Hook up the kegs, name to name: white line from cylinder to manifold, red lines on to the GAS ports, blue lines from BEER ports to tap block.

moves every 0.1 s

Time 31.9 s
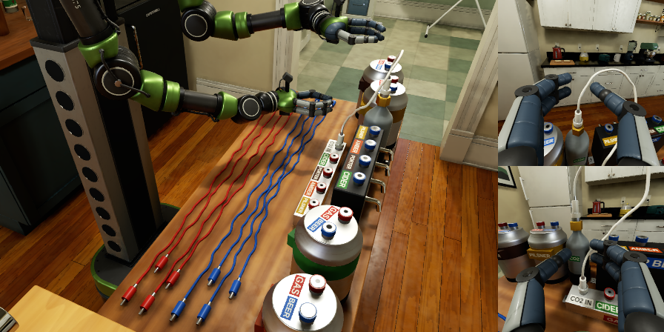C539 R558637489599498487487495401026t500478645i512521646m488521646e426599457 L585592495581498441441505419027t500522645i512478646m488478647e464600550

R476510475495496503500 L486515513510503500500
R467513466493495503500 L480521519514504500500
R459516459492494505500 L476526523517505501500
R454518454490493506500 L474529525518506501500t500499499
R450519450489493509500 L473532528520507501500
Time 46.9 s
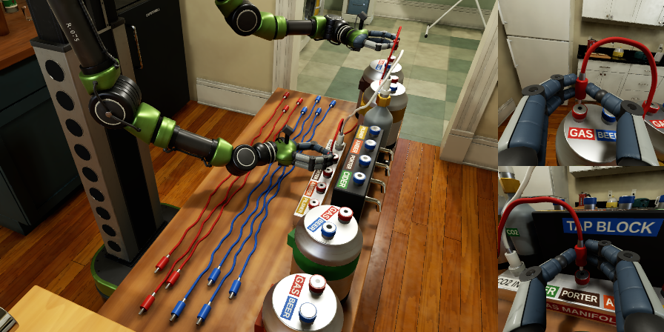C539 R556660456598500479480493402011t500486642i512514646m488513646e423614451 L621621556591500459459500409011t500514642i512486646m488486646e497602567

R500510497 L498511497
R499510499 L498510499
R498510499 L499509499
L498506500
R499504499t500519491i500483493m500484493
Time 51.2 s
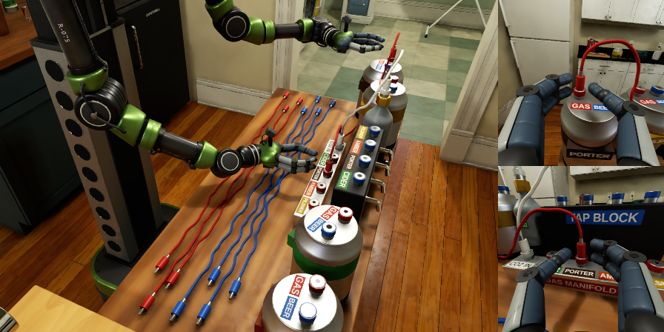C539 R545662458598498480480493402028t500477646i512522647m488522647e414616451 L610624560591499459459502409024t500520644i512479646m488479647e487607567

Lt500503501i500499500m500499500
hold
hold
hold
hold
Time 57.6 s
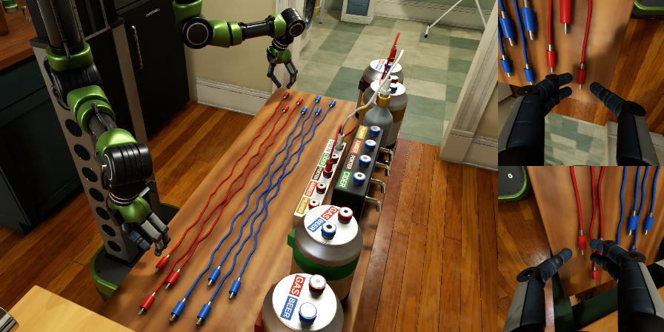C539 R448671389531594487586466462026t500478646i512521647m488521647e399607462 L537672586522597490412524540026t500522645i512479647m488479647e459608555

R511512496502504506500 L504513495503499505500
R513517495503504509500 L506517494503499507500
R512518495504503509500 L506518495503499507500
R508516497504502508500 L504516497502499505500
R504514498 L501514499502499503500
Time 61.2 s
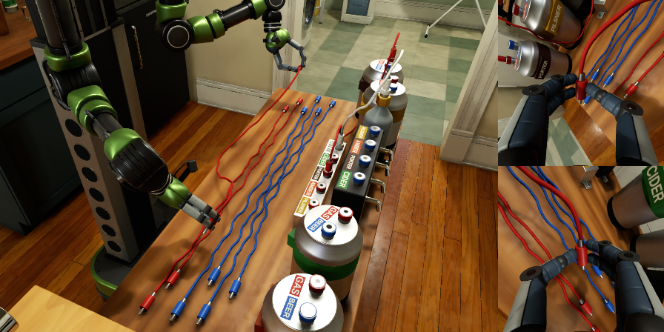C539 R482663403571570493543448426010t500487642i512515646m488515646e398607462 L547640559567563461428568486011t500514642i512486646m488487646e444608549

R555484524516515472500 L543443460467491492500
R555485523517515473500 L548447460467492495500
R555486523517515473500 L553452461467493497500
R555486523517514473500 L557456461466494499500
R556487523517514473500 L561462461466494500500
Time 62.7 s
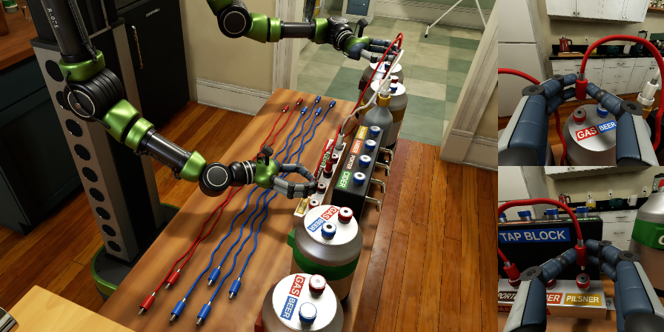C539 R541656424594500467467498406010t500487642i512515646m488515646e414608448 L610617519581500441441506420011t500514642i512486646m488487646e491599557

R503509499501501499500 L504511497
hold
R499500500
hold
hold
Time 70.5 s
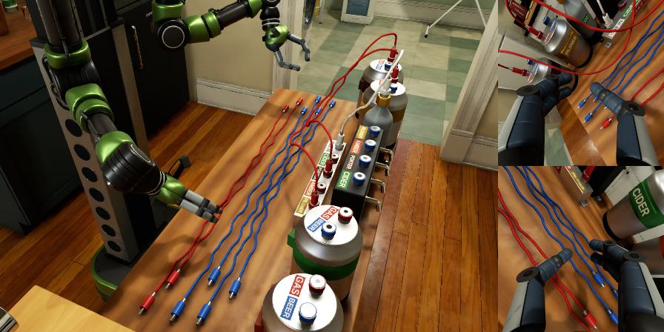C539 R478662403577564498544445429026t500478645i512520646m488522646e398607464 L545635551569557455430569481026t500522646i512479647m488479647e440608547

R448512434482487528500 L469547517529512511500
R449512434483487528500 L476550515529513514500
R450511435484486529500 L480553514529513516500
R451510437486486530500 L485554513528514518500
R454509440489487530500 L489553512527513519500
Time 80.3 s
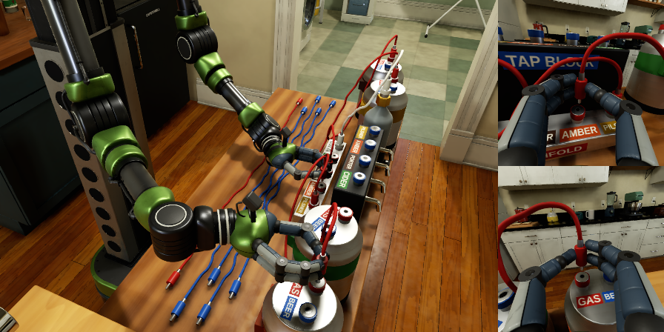C539 R529620339585500447447496415011t500486642i512514646m488513646e423610425 L549659439581500442442503419011t500513642i512486646m488486646e462614540

R498508503 L500509503
R498510503500500501500 L500511503
R499510503 L499511503
R499510502 L499510502
R499509502 L499510502
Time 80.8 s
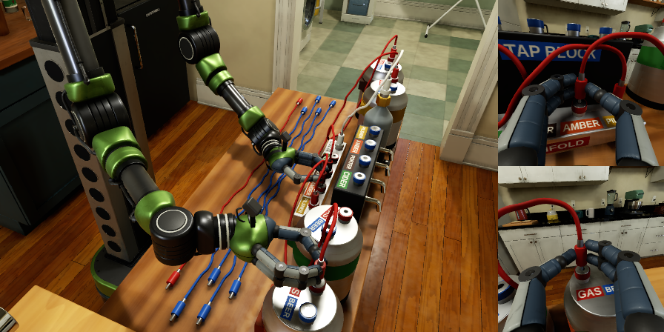C539 R528624340585500447447496415011t500486642i512514646m488513646e423611425 L549663440581500442442503419011t500513642i512486646m488486646e464614538

R499507501
hold
hold
hold
hold
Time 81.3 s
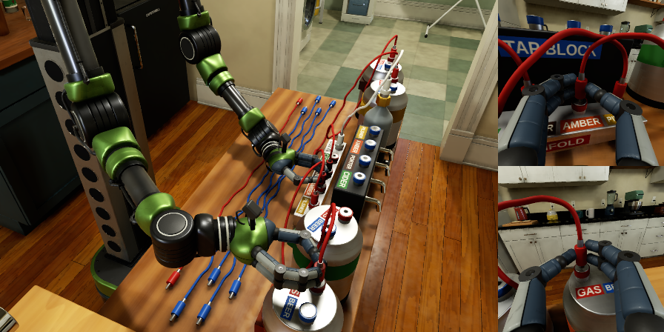C539 R528625339585500447447496415011t500486642i512514646m488513646e424610425 L549664440581499441442502419011t500513642i512486646m488486646e465613537

hold
R499502502
hold
R499503502 L499503501
R499506502 L499506501
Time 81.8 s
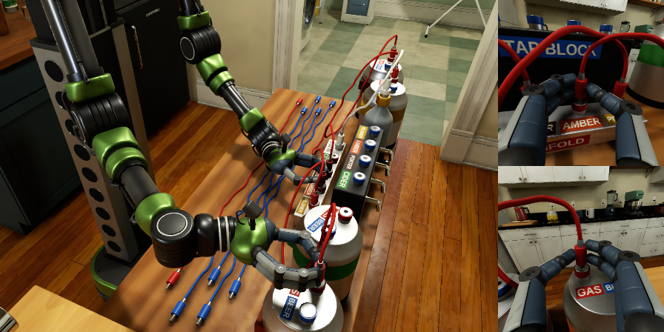C539 R528625340585500447447496415011t500486642i512514646m488513646e424610425 L549664440581499442442502419011t500513642i512486646m488486646e465613537

R499509502 L499509501
R500511502 L499511501
R499512502 L499513501
R500515502 L499515501
R500516501 L499515501
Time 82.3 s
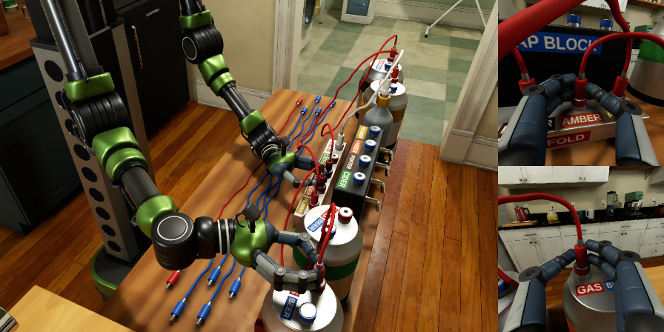C539 R528627340585499447447496415011t500486642i512514646m488514646e424610424 L549666440581498441442502419011t500513642i512485646m488486646e467613535

L500513501
hold
hold
hold
hold
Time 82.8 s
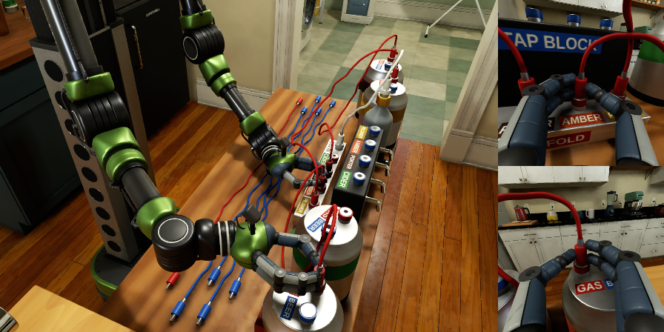C539 R528627340585499447447495415011t500486642i512514646m488514646e425610423 L549667440581498441442502419011t500513642i512485647m488486646e469612533

hold
hold
hold
R499505502501500501500 L499506501501500501500
R499501502501500500500t500518492i500483493m500483493 L499501501500500500500t500481491i500519492m500518492
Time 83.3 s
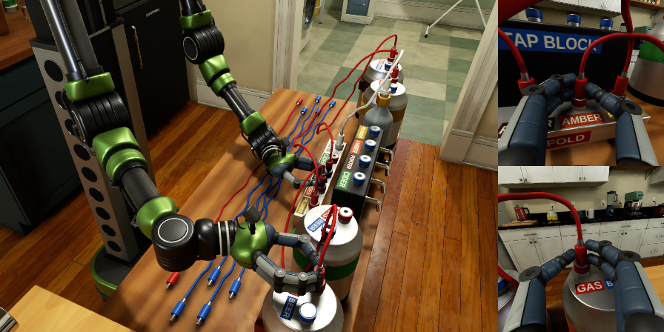C539 R528627340585499447447496415011t500486642i512514646m488514646e425610423 L549666440581498441442503419011t500513642i512485647m488486646e468612534

R499500502t500506498i500494498m500494498 Lt500493498i500507498m500506498
R499500502t500499500i500501500m500501500 L499501501t500501500i500499500m500499500
R499500502500500500500t500498500i500502500m500502500 Lt500502500i500498500m500498500
Rt500497500i500503500m500502500 Lt500503500i500497500m500497500
L499500501t500503500
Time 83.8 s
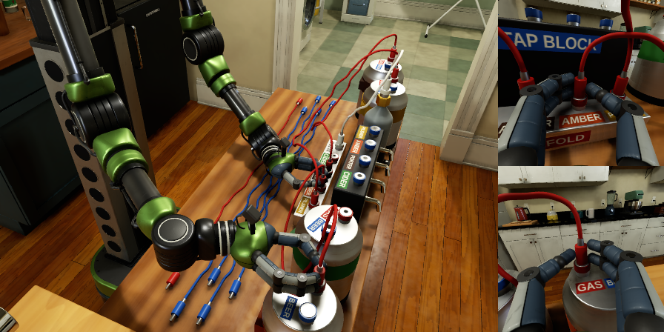C539 R528627340585499447447496415016t500484642i512517646m488517647e424610424 L549667440581498441441503419016t500515642i512482647m488483647e468613535

Lm500498500
Rt500501500
Rt500502499m500501499 Lt500498500
Li500499499
Rt500502500
hold
R499499502 L499499502
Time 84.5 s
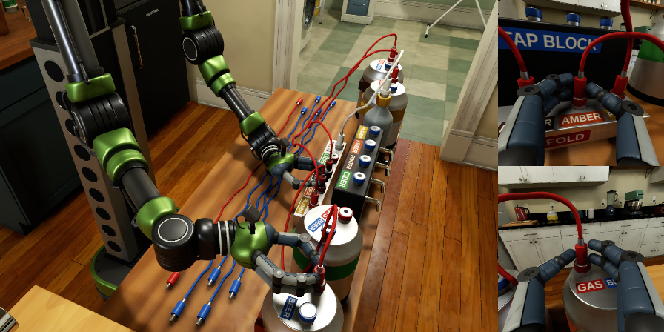C539 R528627340585499447447496415016t500484642i512518646m488518646e424610425 L549667440581498441441503419018t500515642i512480646m488480647e467613535

R493498505 L494499505
R486497509 L487498510
R479493514 L480494515
R475489517t500497501i500502500m500503501 L476490518t500502500i500498500m500498499
R475487517t500495502i500503500m500504501 L476487518t500504502m500498500
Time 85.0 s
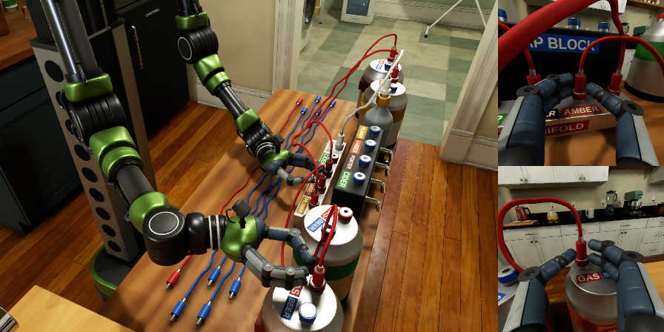C539 R523626343585499447447496415016t500485642i512519646m488518646e420612429 L544666443581498441442502419018t500515642i512480646m488480647e461614541

R479488514t500494503 L479488516t500506502
R486491510t500495502i500502500 L486492511t500505502
Lt500504501m500499500
Rt500498501 Lt500503501
R499499501t500498501 L499499501
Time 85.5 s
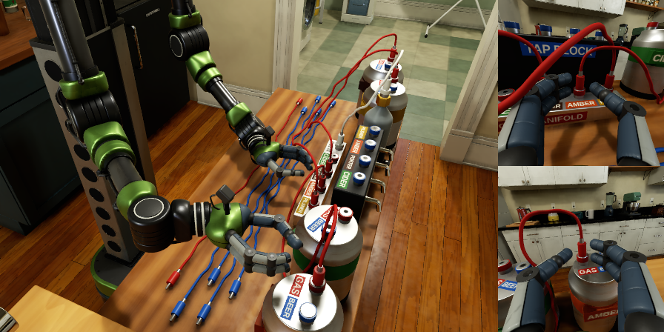C539 R518623346585499447447496415026t500478645i512521646m488521647e416614434 L539663447581498441442503419027t500522645i512478646m488478647e455616547

L499499501
hold
hold
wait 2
L500499502
hold
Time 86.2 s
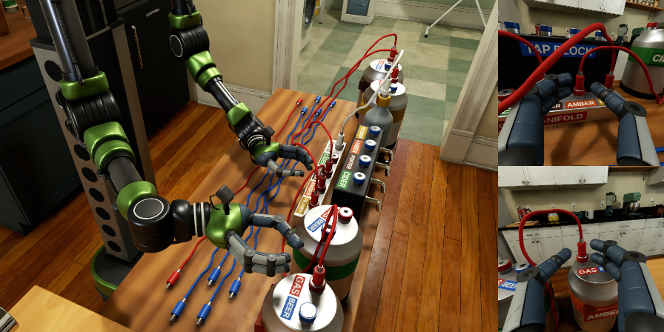C539 R518623346585499447447496415027t500477646i512522646m488521647e416614434 L539663447581498441442502419028t500523645i512478646m488478647e455616547

hold
hold
hold
R499497501 L499497501
R499490501e500491499 L499491501e501491499
R499482501e500483499 L499483501e501483499
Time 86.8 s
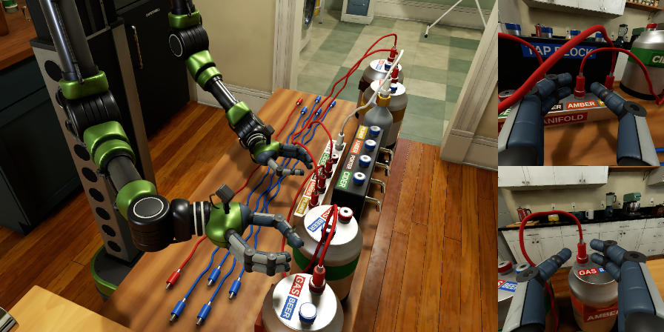C539 R518622346585499447447496415027t500477646i512522646m488521647e416613434 L539661447581498441442502419028t500523645i512478646m488478647e455615548

R499477501e501476499 L500477501e502477498
R499479501e501478499 L500479501e502478498
R499486501 L500486501
hold
R500497501
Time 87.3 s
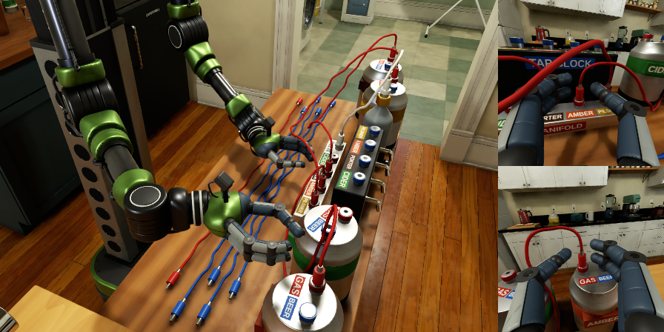C539 R518616346585499447447496415027t500477646i512522646m488521647e416606434 L539655447581498441442502419028t500523645i512478646m488478647e455608547

hold
hold
hold
hold
R493497504498499503500t500501500m500499500 L491495505502503499500
R485496508496498506500i500499500 L482492509505505498500t500497499i500503499m500503499
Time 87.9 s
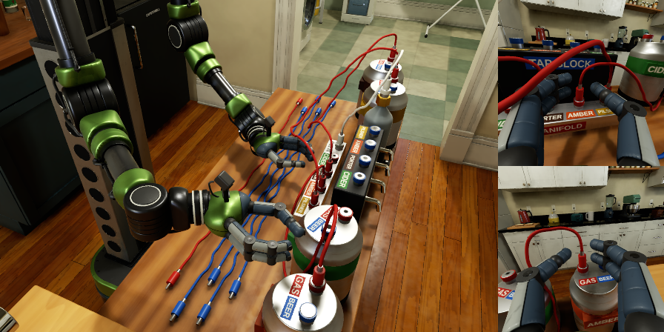C539 R518616346585499447447495415027t500477646i512522646m488521647e416606435 L539655448581498441441503419028t500523645i512478646m488478647e455608548

R476495512493496510500 L471487515509509497500t500501500i500500501m500501500
R468494515492495513500 L464484520512512495500t500496499i500503499m500504499
R464493517490495515500 L460482525514515495500t500491497i500506498m500507498
R460494518489494517500 L459483530516516494500t500488496i500509497m500509497
R457496519488493519500 L461484536519518494500t500503501i500498501m500497501
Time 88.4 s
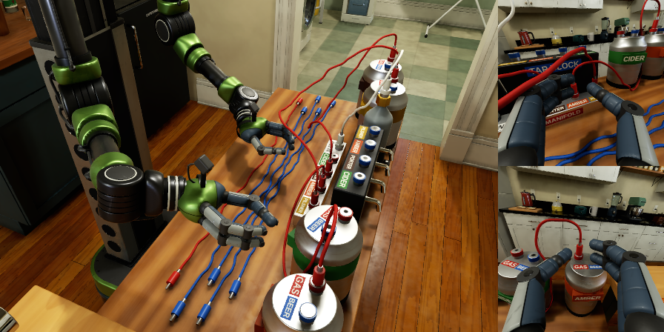C539 R506614352587508452455478414026t500478646i512521646m488521646e411608441 L525649454570504429429518431014t500515643i512484645m488485645e442608560

R453499521487492521500 L464486542522520494500t500507503
R450502522486491522500 L470490550526521495500
R449506522486491523500 L477495557528521496500m500497501
R450511522486490524500 L486501565531519496500
R451515522486490524500 L495507571532518497500
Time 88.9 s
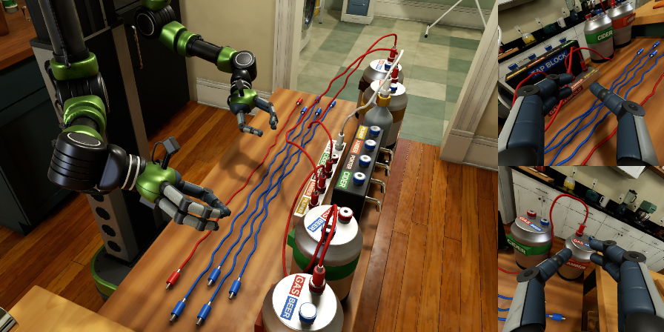C539 R487615360588526459475451416025t500478646i512521646m488521646e407608448 L513646473549525417417541463025t500522645i512479647m488479647e426604564

R454521522486489524500 L503511577532516497500
R457525522486488524500 L510515581531514498500
R462529521487488524500 L515516584529511498500
R467532520488488524500 L517517584528509497500
R471535518490488524500 L517518584527506496500
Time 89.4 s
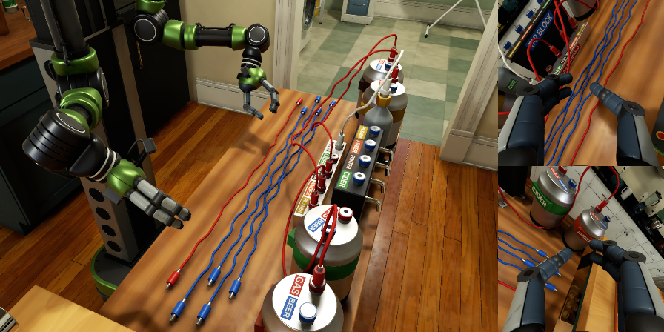C539 R471626368582546466506433426025t500478646i512521646m488521646e405608456 L517652504537556426415553498026t500522645i512479647m488479647e426605554

R475537516491487524500 L516518584527504496500
R478539514491487524500 L516518583526502496500
R480541513492487524500 L517518583526501496500
R482543512492487524500 L519517582525501497500
R485544512493487524500 L522516582525500498500
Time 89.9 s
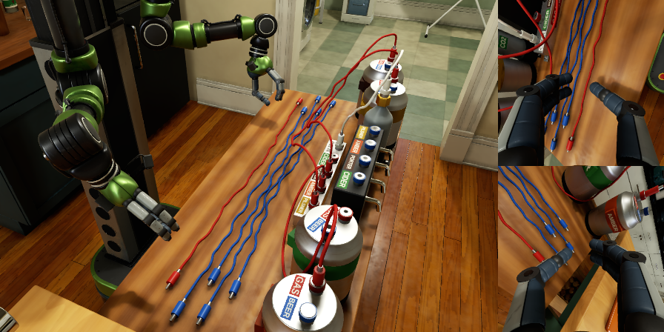C539 R462642374569567472540432438025t500478646i512521646m488521646e403608459 L523660537538576448418554520026t500522645i512479647m488479647e432606548

R487546511494486526500 L527516580524500500500
R490547510496485527500 L534516577524500503500
R492547509498485529500 L544516569524500506500
R494547508500485529500 L551516558523499509500
R496542506501488526500 L549517541520500509500
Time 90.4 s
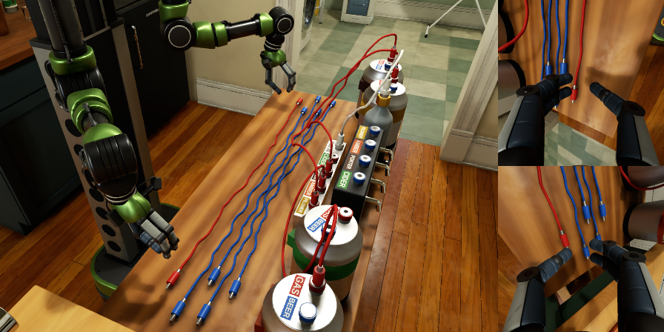C539 R458661378546587480573450453025t500478646i512521646m488521646e403608456 L537667567535590474416542535026t500522645i512479647m488479647e449608551

R498536504502491520500 L541517525515500508500
R498524503502494513500 L526512513
L513506505505500502500
hold
hold
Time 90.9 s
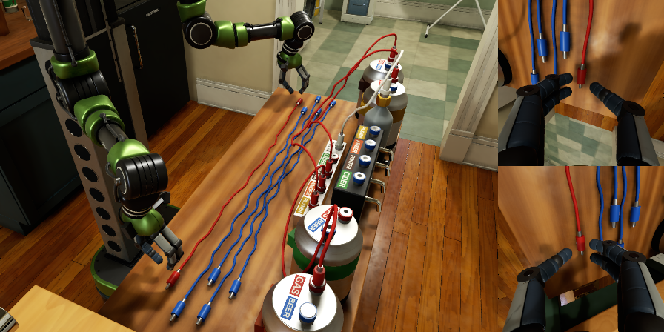C539 R457671379531594485584466459025t500478646i512521646m488521646e406608451 L547671574528595487414531539026t500522645i512479647m488479647e463608555

hold
hold
hold
hold
R499500499 L499500500
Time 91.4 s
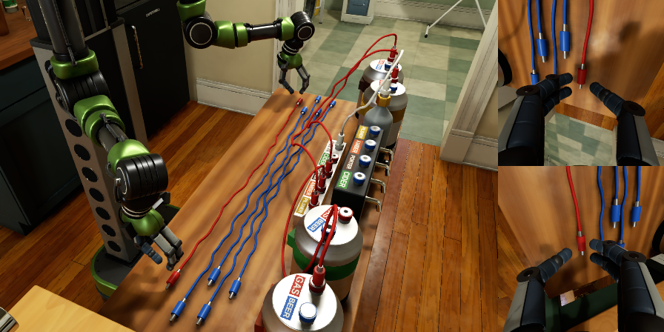C539 R457671379531594485585466459025t500478646i512521646m488521646e406608451 L548671574528595487414531540026t500522645i512479647m488479647e463608555

L499500500
hold
hold
hold
R504507497501500503500 L503506497502500504500
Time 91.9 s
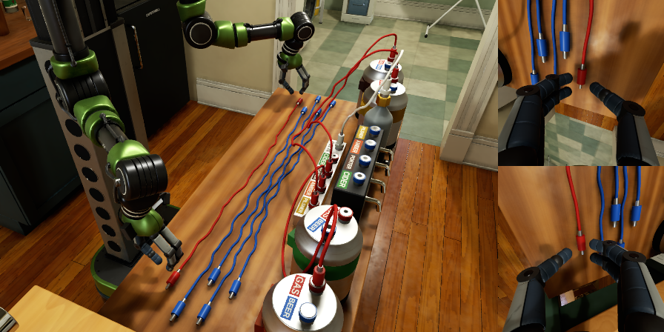C539 R457671379531594485585466459025t500478646i512521646m488521646e406608451 L548672573528595487414531540026t500522645i512479647m488479647e463608555

R509514495502499506500 L507513495504499509500
R511518494503499508500 L509517494505499511500
R510518494504498508500 L508517495505499511500
R506516496503499507500 L505515497504500509500
R503514498503499506500 L502513498503500507500
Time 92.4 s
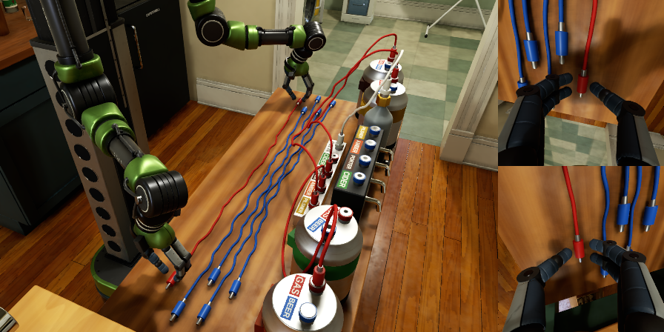C539 R460678377521597490588476459025t500478646i512521646m488521646e411608444 L550678572515599493410517540026t500522645i512479647m488479647e473606555

R501513499 L500512500
R500512500 L500511500
R499508500 L499508500
hold
hold
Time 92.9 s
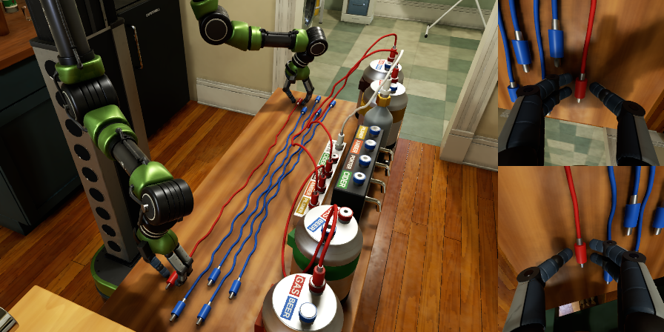C539 R460681377519598491589479459025t500479645i512521646m488521646e413608442 L550681572513599494410514540025t500521645i512479647m488479647e476605555

hold
R500502500
Rt500498500
R500503500t500503500i500496500m500496500 L500502500t500497500i500504500m500504500
R500507500t500504500m500495500 L500506500t500496500i500505500m500505500
R500511500t500503501i500496500 L500510500i500505500m500505500
R500511500t500503501i500495500m500495500 L500511499t500496501i500505500m500505500
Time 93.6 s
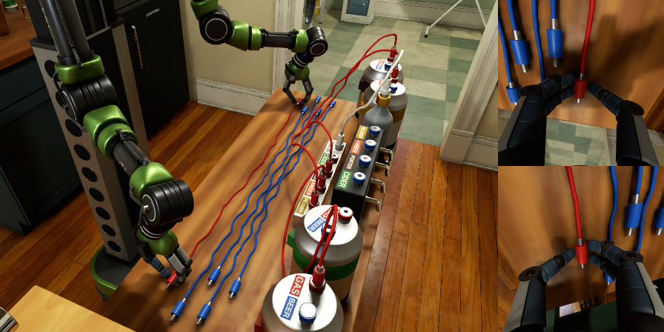C539 R460682377518598491589480459017t500483644i512517646m488517647e414607441 L550682572512599494410513540019t500519645i512483647m488483647e476605556

Rt500502501m500495500 L501510499t500497501i500505500m500505500
Rt500497502i500499500m500499500 Lt500501501i500502500m500505500
Rt500507497i500491496m500491496 Lt500498499i500505498m500505498
Rt500518491i500482492m500481491 Lt500486494i500514494m500514494
Rt500526486i500476489m500475488 Lt500475487i500522489m500522489
